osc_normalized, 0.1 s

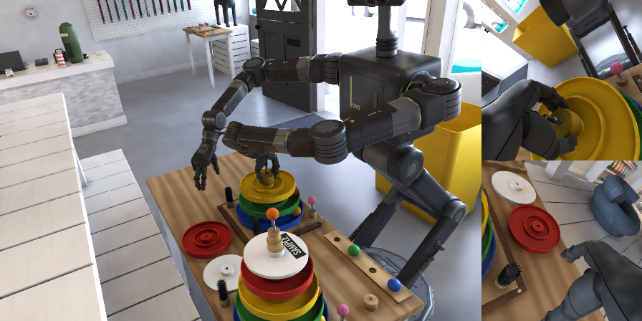R 560 -273 132, 0 0 -100, 81 59 0, 96, tips 15 -11 123, 24 105 125, 6 105 126, -10 40 66, -21 39 60. L 399 -112 167, 0 -1 -100, 97 24 0, 37, tips 16 -20 124, 24 -72 126, 6 -72 126, -10 -43 56, -22 -42 51. Base. Camera 890 879 845, -33 -81 -48, -90 42 -10

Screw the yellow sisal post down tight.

[0.000, 0.000, 0.000, 0.000, 0.000, 0.000, -1.00, 0.000, 0.000, 0.000, 0.000, 0.000, 0.000, 0.000, 0.000, 0.000, 0.000, 0.000, 0.000, 0.000, 0.000, 0.000, -0.001, -0.002, 0.003, 0.000, 0.000, -0.098, 0.55, 0.000, 0.000, 0.000, 0.000, 0.000, 0.000, 0.000, 0.000, 0.000, 0.000, 0.000, 0.000, 0.000, 0.000, 0.000, 0.000, 0.000, 0.000]
